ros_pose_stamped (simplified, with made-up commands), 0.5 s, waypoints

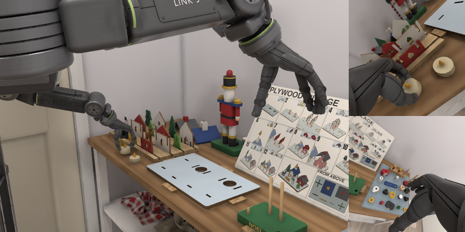R 500 -401 1117, 0 0 -100, 100 0 0, 81, tips 13 -10 103, 18 89 104, 3 90 105, -11 90 102, -24 88 86. L 283 388 795, -1 0 -100, -94 -35 1, 31, tips 13 -16 104, 20 -60 105, 5 -60 105, -8 -34 52, -18 -33 47. Base. Camera 203 -954 1280, 19 94 -27, 98 -21 -4
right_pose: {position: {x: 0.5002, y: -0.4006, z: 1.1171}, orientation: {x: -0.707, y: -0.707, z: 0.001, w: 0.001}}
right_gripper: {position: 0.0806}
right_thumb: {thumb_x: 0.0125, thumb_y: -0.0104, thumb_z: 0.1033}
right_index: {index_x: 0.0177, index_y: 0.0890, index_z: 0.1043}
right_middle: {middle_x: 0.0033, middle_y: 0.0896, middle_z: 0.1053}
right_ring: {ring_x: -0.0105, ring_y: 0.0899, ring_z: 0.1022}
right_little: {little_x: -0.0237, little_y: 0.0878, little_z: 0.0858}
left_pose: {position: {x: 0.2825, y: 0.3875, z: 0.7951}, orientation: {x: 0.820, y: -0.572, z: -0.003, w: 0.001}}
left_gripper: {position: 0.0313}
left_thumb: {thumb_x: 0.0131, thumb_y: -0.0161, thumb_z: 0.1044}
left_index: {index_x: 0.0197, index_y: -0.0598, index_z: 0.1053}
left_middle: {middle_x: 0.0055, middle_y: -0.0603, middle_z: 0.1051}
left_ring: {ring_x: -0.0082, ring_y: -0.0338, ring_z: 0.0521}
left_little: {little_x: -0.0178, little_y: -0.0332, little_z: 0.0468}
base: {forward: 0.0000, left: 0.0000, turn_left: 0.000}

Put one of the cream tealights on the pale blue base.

right_pose: {position: {x: 0.5006, y: -0.4008, z: 1.1167}, orientation: {x: -0.707, y: -0.707, z: 0.001, w: 0.001}}
left_pose: {position: {x: 0.2833, y: 0.3872, z: 0.8129}, orientation: {x: 0.820, y: -0.572, z: 0.002, w: -0.001}}
left_gripper: {position: 0.0165}
left_thumb: {thumb_x: 0.0141, thumb_y: -0.0291, thumb_z: 0.1025}
left_index: {index_x: 0.0197, index_y: -0.0538, index_z: 0.1043}
left_middle: {middle_x: 0.0055, middle_y: -0.0533, middle_z: 0.1041}
left_ring: {ring_x: -0.0080, ring_y: -0.0337, ring_z: 0.0483}
left_little: {little_x: -0.0173, little_y: -0.0334, little_z: 0.0437}
